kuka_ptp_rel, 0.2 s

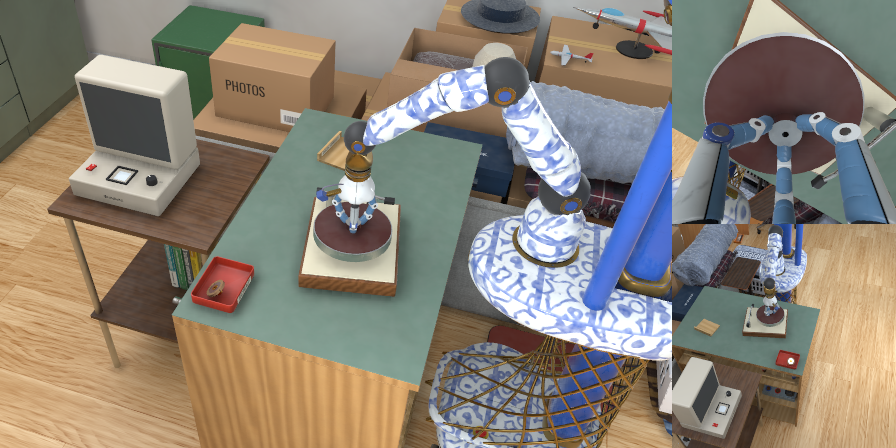R joints -21 29 -11 101 7 50 84, 518 104 975, 1 0 -100, 24 -97 0, 29, tips 0 -22 146, 20 12 146, -19 11 146. Torso joints 566. Base. Camera 227 1250 2070, 21 -70 -68, -95 -31 3

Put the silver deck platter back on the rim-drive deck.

PTP_REL {A1 0.03, A2 0.59, A3 0.09, A4 0.11, A5 0.14, A6 -0.69, A7 -0.05}
GRIP(14.2)
